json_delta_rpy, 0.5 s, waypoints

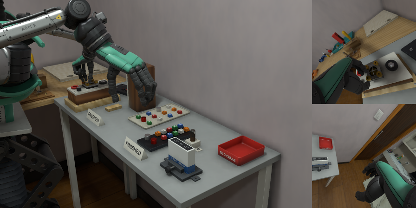R 261 -479 343, 1 -1 -100, 77 -63 1, 60, tips 15 9 124, 21 84 125, 4 84 125, -12 85 122, -27 87 109. L 397 338 130, 0 1 -100, 32 -95 -1, 24, tips 15 -27 125, 24 -66 125, 6 -67 125, -10 -40 66, -21 -39 60. Base. Camera -43 -1186 645, 43 82 -39, 88 -47 -3

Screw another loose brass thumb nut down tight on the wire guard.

{"right": {"position": {"x": 0.1, "y": 0.1, "z": -0.1}, "grip": 0.63, "thumb": {"thumb_x": 0.0, "thumb_y": -0.6, "thumb_z": 0.2}, "index": {"index_x": 0.0, "index_y": 0.4, "index_z": 0.1}, "middle": {"middle_x": 0.0, "middle_y": 0.2, "middle_z": 0.0}, "ring": {"ring_x": 0.0, "ring_y": -0.2, "ring_z": 0.0}, "little": {"little_x": 0.0, "little_y": 0.1, "little_z": 0.0}}, "left": {"position": {"x": 0.8, "y": -0.1, "z": -14.1}, "rotation": {"roll": 0.0, "pitch": 0.2, "yaw": -0.2}, "grip": 0.22, "thumb": {"thumb_x": 0.0, "thumb_y": -4.0, "thumb_z": 0.0}, "index": {"index_x": 0.0, "index_y": 2.0, "index_z": 0.0}, "middle": {"middle_x": 0.0, "middle_y": 2.0, "middle_z": 0.0}, "little": {"little_x": 0.7, "little_y": 0.0, "little_z": -0.6}}, "base": {"forward": -0.1, "left": 0.0, "turn_left": 0.0}}
